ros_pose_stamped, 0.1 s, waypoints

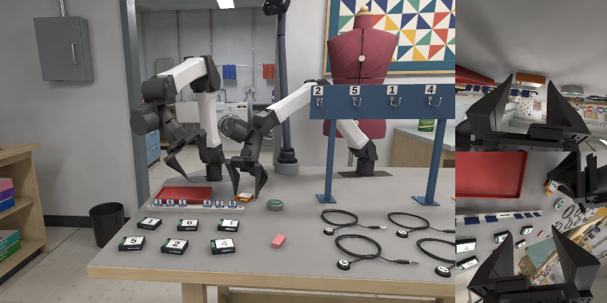R 314 -351 920, 22 58 -79, -38 79 48, 75. L 260 -200 814, 60 -29 -75, 46 89 2, 68. Camera 1100 -304 1152, -97 5 -23, 6 100 -1
right_pose: {position: {x: 0.3138, y: -0.3512, z: 0.9197}, orientation: {x: -0.151, y: 0.933, z: 0.283, w: 0.166}}
right_gripper: {position: 0.0750}
left_pose: {position: {x: 0.2595, y: -0.2004, z: 0.8140}, orientation: {x: 0.223, y: 0.907, z: -0.075, w: 0.349}}
left_gripper: {position: 0.0678}

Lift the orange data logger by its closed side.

right_pose: {position: {x: 0.3135, y: -0.3510, z: 0.9193}, orientation: {x: -0.153, y: 0.933, z: 0.280, w: 0.168}}
left_pose: {position: {x: 0.2593, y: -0.2002, z: 0.8149}, orientation: {x: 0.219, y: 0.908, z: -0.075, w: 0.348}}
left_gripper: {position: 0.0688}
